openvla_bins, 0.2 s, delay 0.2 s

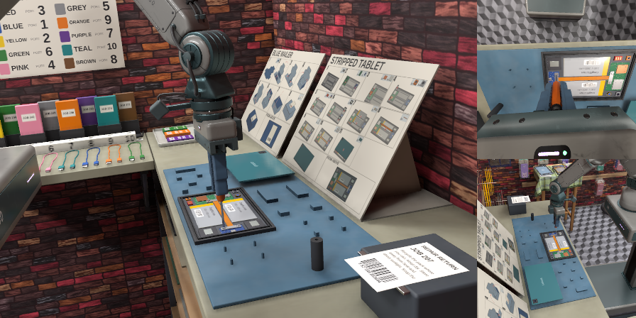R -33 46 813, 8 96 28, -30 -24 92, 15. Base. Camera 359, -8 -96 -28

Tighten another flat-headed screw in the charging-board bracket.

128 128 128 121 43 103 0 128 128 128
